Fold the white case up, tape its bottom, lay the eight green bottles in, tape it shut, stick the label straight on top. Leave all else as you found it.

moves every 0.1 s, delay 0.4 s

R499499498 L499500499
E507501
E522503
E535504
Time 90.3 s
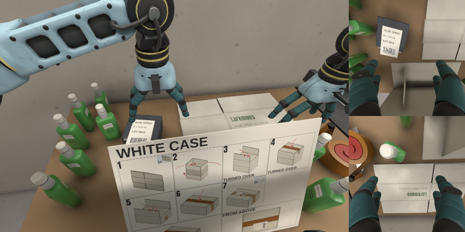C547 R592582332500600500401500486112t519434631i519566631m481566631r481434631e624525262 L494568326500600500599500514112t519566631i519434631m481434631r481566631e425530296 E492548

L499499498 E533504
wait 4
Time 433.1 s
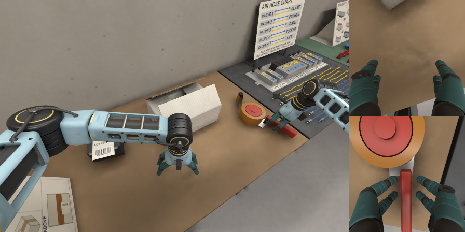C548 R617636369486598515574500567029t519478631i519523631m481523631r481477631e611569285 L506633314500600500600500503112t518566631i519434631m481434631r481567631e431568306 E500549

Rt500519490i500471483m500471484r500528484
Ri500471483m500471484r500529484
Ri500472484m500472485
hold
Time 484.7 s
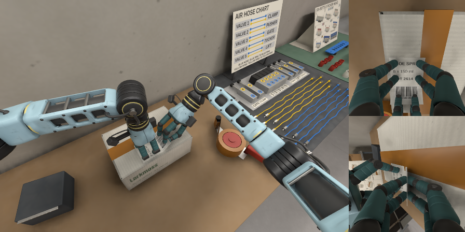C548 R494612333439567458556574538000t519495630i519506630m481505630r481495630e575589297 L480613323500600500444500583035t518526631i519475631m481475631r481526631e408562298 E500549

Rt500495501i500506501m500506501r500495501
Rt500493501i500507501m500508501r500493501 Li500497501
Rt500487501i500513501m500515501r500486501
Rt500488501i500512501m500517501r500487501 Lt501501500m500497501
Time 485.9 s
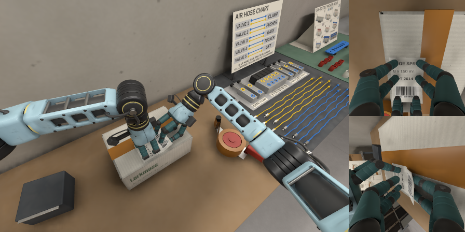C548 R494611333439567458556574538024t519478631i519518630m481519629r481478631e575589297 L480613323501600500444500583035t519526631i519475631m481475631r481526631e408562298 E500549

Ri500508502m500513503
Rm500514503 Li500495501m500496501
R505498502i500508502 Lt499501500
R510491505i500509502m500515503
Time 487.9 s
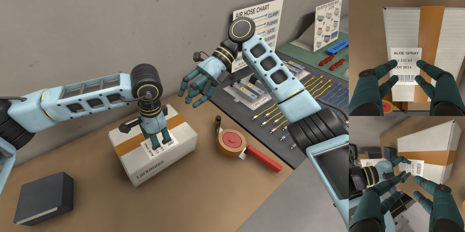C548 R515579345439567459556574538026t519479631i519521631m481521631r481479631e582568304 L489608329500600499444500583037t519526631i519473631m481474631r481526631e417560303 E500549

L499510499
hold
L499502499t500499500
L499493500t500497500i500503500m500503500r500495499
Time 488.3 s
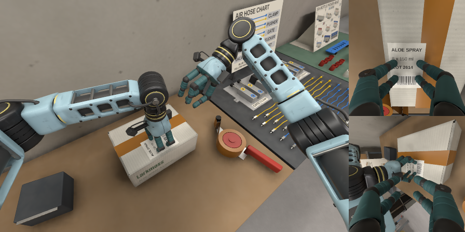C548 R515579345439567459556574538026t519479631i519521631m481521631r481479631e583568304 L491613330500600500444500583037t519526631i519473631m481474631r481526631e419562303 E500549

R499500500 L499489499t500494499i500509499m500508499r500490498
Lt500494499i500510498m500510498r500490498
Lt500502501i500497501m500497501r500504501
Lt500504501
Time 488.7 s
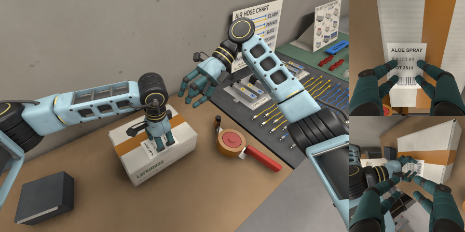C548 R515579346439567459556574538026t519479631i519521631m481521631r481479631e582568305 L491613330500600500444500583036t519526631i519474631m481475630r481525631e419562303 E500549

hold
hold
Li500499500
hold
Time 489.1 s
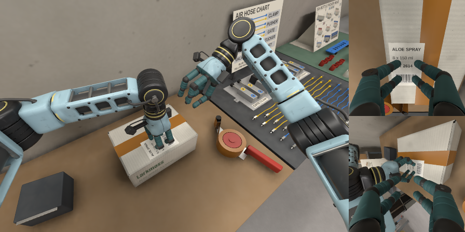C548 R515579345439567459556574538026t519479631i519521631m481521631r481479631e582568304 L491611329500600500444500583032t519524631i519477631m481478631r481522631e419561303 E500549

R499500499 L499500500
hold
R499500499
hold
hold
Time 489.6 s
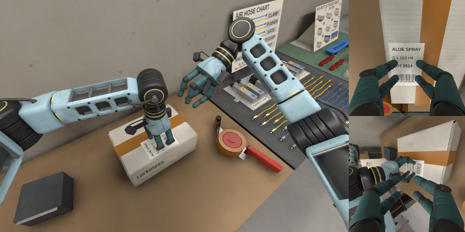C548 R515579345439567459556574538026t519479631i519521631m481521631r481479631e582568304 L491611329500600500444500583036t519526631i519474631m481475631r481526631e419561303 E500549

L498479497
L495457495
L488440491
L479439487500498500500e481464495
L463453487499487498500e466472484
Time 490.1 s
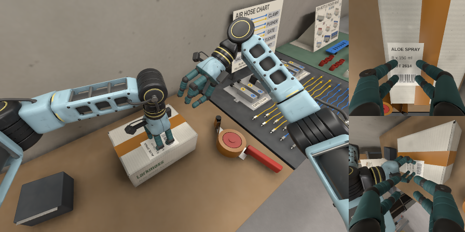C548 R514579346439567459556574538026t519479631i519521631m481521631r481479631e582568304 L490611330500600500444500583036t519526631i519474631m481475631r481526631e418560303 E500549

L449471490498475495500e452483473
L439484493497467492500e445497461
L434489495496464492500e445500454
L434490495495463492500
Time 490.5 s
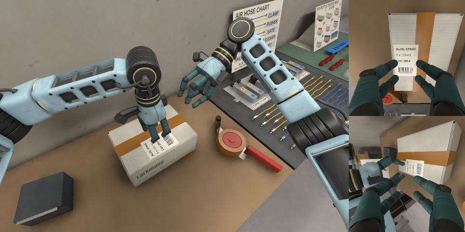C548 R514579346439567459555574538026t519479631i519521631m481521631r481479631e582568304 L486592327501600501443500582036t519526631i519474631m481475631r481526631e412550301 E500549

L434490495494463492500
L436490495493463492500
L440491495493465493500
L458494496494475496500
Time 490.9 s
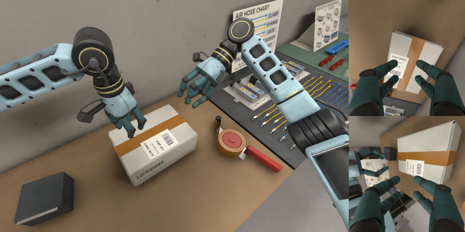C548 R514579346439567459556574538026t519479631i519521631m481521631r481479631e582568304 L466586325510600500417508555036t519526631i519474631m481475631r481526631e394549286 E500549

L478497497497487498500
hold
hold
hold
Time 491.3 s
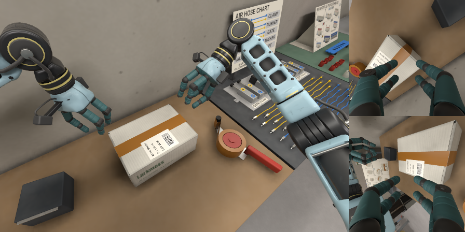C548 R514579346439567459556574538026t519479631i519521631m481521631r481479631e582568304 L447583324519598499404519520036t519526631i519474631m481475631r481526631e384549272 E500549

hold
hold
L501499498
R501499498
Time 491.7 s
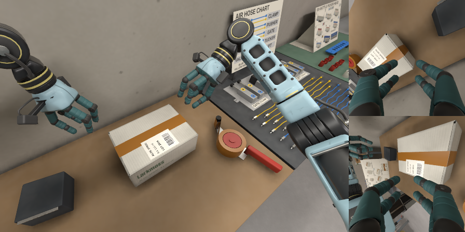C548 R514579346439567459556574538026t519479631i519521631m481521631r481479631e582568304 L441582323521598499403521508036t519526631i519474631m481475631r481526631e382549268 E500549

hold
hold
hold
B498500503
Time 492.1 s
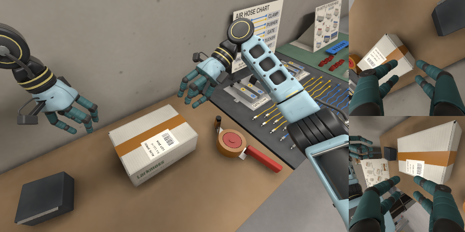C548 R514579346439567459556574538026t519479631i519521631m481521631r481479631e582568304 L441582323521598499403521508036t519526631i519474631m481475631r481526631e382549268 E500549

B494499511
B487499524
B479498537
B472497549
B467495559
B462495568
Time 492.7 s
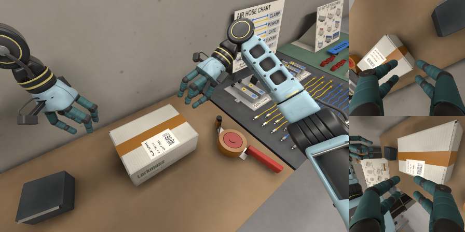C548 R514579345439567459556574538026t519479631i519521631m481521631r481479631e582568303 L441582323521598498403521508036t519526631i519474631m481475631r481526631e381549264 E500549

R502500499 B459494574
B456494579
B455493582
B454493582
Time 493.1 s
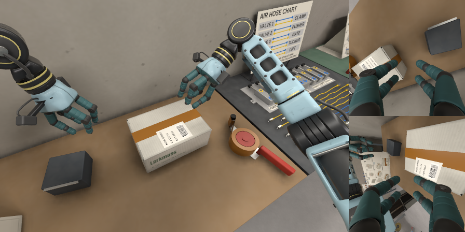C548 R515579345439567459556574538026t519479631i519521631m481521631r481479631e581568304 L441582323521598499403521508036t519526631i519474631m481475631r481526631e381549262 E500549

B456493579
B458494575
B462495569
B467495560
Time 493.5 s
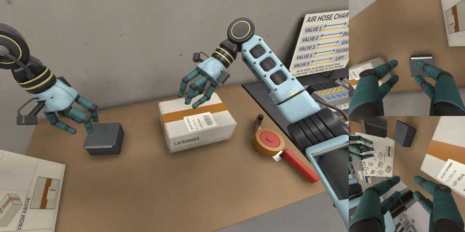C548 R515579345439567459556574538026t519479631i519521631m481521631r481479631e581568304 L441582323521598499403521508036t519526631i519474631m481475631r481526631e381549261 E500549

B473496550
B479497538
B485499525
B493500512
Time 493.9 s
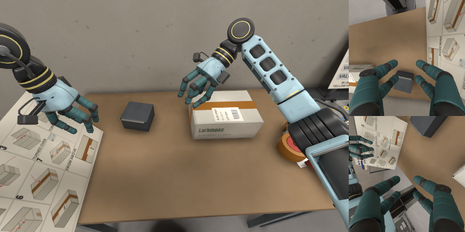C548 R515579346439567459556574538026t519479631i519521631m481521631r481479631e581568305 L442582323521598499403521508036t519526631i519474631m481475631r481526631e382549265 E500549

hold
hold
hold
hold
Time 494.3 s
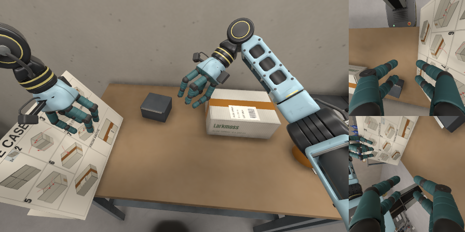C548 R515579346439567459556574538026t519479631i519521631m481521631r481479631e582568305 L441582324521598499403521508036t519526631i519474631m481475631r481526631e382549268 E500549

hold
hold
hold
hold
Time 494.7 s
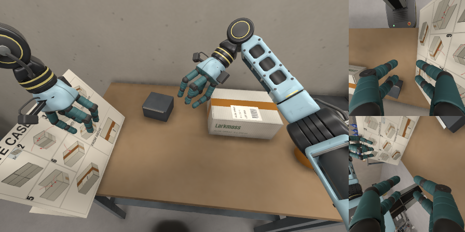C548 R515579346439567459556574538026t519479631i519521631m481521631r481479631e583568304 L441583323521598498403521508036t519526631i519474631m481475631r481526631e382549267 E500549

L484479503
L466460506
L448452510
L440460512
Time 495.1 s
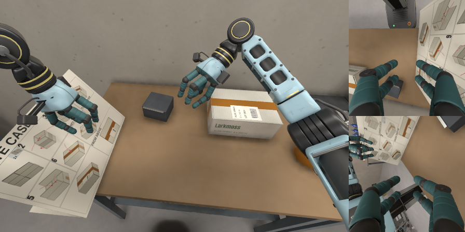C548 R515579346439567459556574538026t519479631i519521631m481521631r481479631e583568305 L441582323521598499403521508036t519526631i519474631m481475631r481526631e382549268 E500549

L438472513
L439483513
L441499513
L444512512
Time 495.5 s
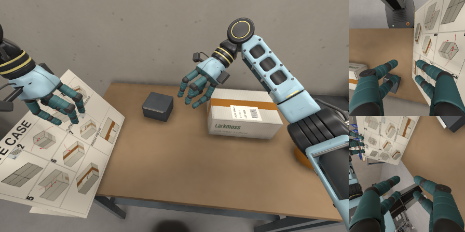C548 R515579346439567459556574538026t519479631i519521631m481521631r481479631e583568304 L429571326521598499403521508036t519526631i519474631m481474631r481526631e381547266 E500549

L461514507
L479508503
hold
hold
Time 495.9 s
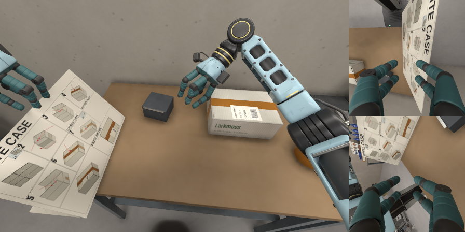C548 R515579346439567459556574538026t519479631i519521631m481521631r481479631e583568304 L408566331522598498403522509036t519526631i519474631m481474631r481526631e381547264 E500549

hold
hold
hold
R526505494509493503500e523499492 L504513497t500495500i500505500m500505500r500495500
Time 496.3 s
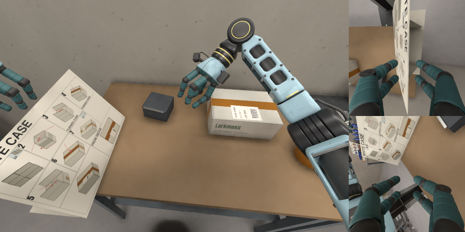C548 R515579346439567459556574538026t519479631i519521631m481521631r481479631e583568304 L400569332521598498403521508036t519526631i519474631m481474631r481526631e381547264 E500549

R552510489518487505500e544502481 L507526495
R573515485525482507500e560501471 L509533494t500495500i500505500m500505500r500495500
R578516483526480507500e558499466 L509528495t500495500i500505500m500505500r500495500
R578516483525479506500 L506521497t500495500i500505500m500505500r500495500
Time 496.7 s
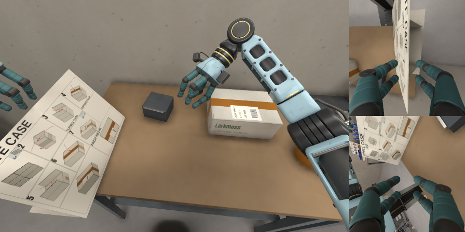C548 R515579345439567459555574538026t519479631i519521631m481521631r481479631e584568304 L400569332521598499403521508036t519526631i519474631m481475631r481526631e380547263 E500549

R576517483524479504500 L503514499t500495500i500505500m500505500r500495500
R576517484523479503500 L501508499t500495500i500505500m500505500r500495500
R576517484523478503500 Lt500495500i500505500m500505500r500495500
R577517484523478502500 Lt500495500i500505500m500505500r500495500
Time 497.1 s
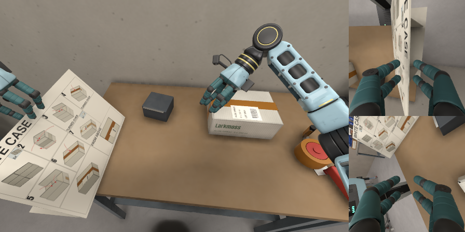C548 R537584341441573467539563567026t519479631i519521631m481521631r481479631e604568293 L403580331521598499403521508022t519519631i519480631m481481631r481519631e379549260 E500549

R577517483523477502500 Lt500495500i500505500m500505500r500495500
R577516483523477501500 Lt500495500i500505500m500501500r500495500
R575516483522477500500 Lt500495500i500501500r500495500
R573515484522476499500 Lt500496500r500495500
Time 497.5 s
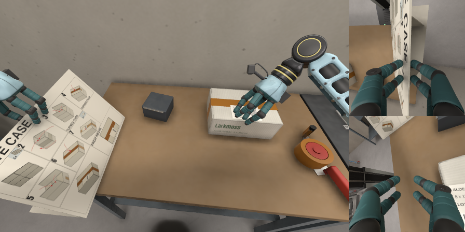C548 R563590337444579474517541589026t519479631i519521631m481521631r481479631e618568278 L403583331521598499403521508010t519512631i519486631m481487631r481514631e379549259 E500549

R567514485520477499500 Lt500497498i500507497m500507497r500495498
R547510489514484499500 L500500499t500490494i500520490m500519491r500484491
R524505494507491499500 L502499499t500483490i500531482m500529483r500475483
L508495499t500480488i500532479m500530481r500472480
